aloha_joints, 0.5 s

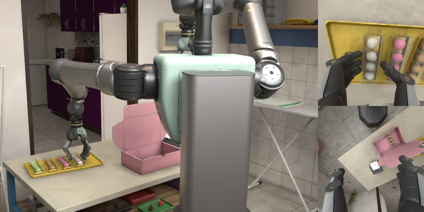R joints 146 7 -128 82 -74 59 64, 538 -73 1303, 0 0 -100, 0 100 0, 126, tips 0 -75 145, 23 74 147, 0 74 147, -23 74 147. L joints 96 46 -126 69 -61 14 45, 590 439 886, -1 1 -100, -33 95 1, 45, tips 0 32 145, 23 -30 147, 0 -31 147, -23 -31 147. Torso joints 799. Base. Camera -1096 357 1484, 96 -18 -21, -18 -98 1
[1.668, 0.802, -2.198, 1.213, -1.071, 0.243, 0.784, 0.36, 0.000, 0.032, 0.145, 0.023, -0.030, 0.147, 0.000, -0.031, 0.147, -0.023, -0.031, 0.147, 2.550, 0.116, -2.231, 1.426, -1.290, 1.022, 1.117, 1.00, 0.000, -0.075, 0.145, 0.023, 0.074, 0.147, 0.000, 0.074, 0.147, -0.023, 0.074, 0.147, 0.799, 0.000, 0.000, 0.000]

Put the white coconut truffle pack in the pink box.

[1.671, 0.804, -2.197, 1.216, -1.073, 0.242, 0.784, 0.18, 0.000, 0.022, 0.144, 0.023, -0.025, 0.147, 0.000, -0.025, 0.147, -0.023, -0.025, 0.147, 2.550, 0.116, -2.231, 1.426, -1.290, 1.022, 1.117, 1.00, 0.000, -0.075, 0.145, 0.023, 0.074, 0.147, 0.000, 0.074, 0.147, -0.023, 0.074, 0.147, 0.799, 0.000, 0.000, 0.000]
